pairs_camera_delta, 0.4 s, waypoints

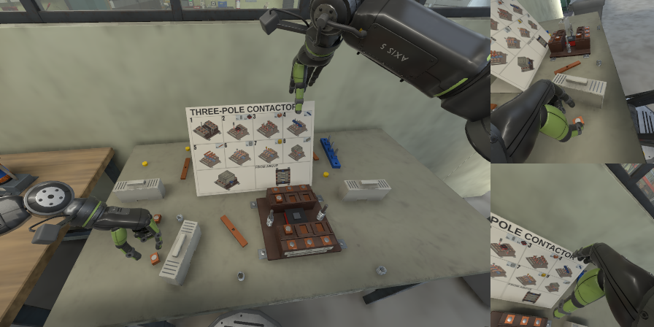R 134 -172 482, 0 72 69, 9 -69 72, 96, tips 15 -12 123, 21 106 124, 4 106 125, -13 107 122, -28 104 102. L -244 215 456, 22 91 36, -87 35 -36, 19, tips 15 -23 124, 15 -71 126, 6 -43 74, -10 -40 66, -21 -39 60. Base. Camera 537, 0 -72 -70

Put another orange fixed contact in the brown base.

R: position x=+0 y=+0 z=+0 | L: position x=+0 y=+33 z=+33 rotation rx=-0.1 ry=-0.7 rz=-0.7 grip=-3 thumb thumb_x=+0 thumb_y=-2 thumb_z=+1 index index_x=+0 index_y=+3 index_z=+0 middle middle_x=+0 middle_y=+0 middle_z=+0 ring ring_x=+0 ring_y=+0 ring_z=+0 little little_x=+0 little_y=+0 little_z=+0
